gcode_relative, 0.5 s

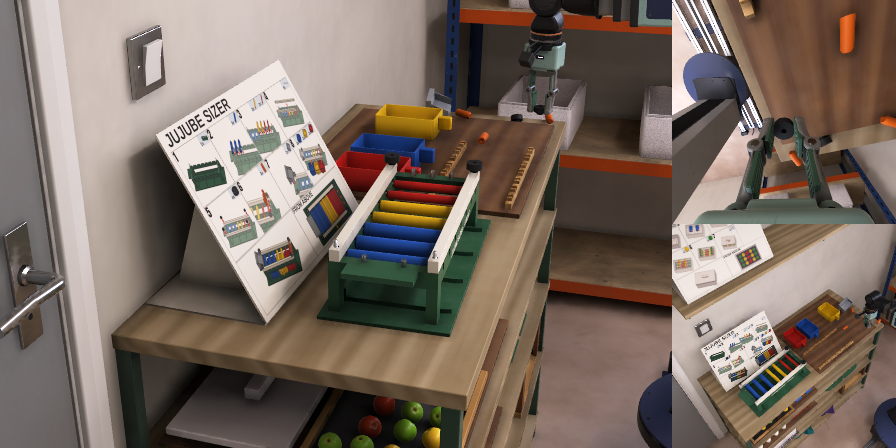R 109 -484 924, -1 -1 -100, 1 -100 1, 24. Base. Camera 1990 220 1526, -77 -50 -41, -54 84 -1

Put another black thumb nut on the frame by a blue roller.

G91 G1 X114.8 Y5.0 Z20.3 A0.3 B-0.1 C18.8 S0.4
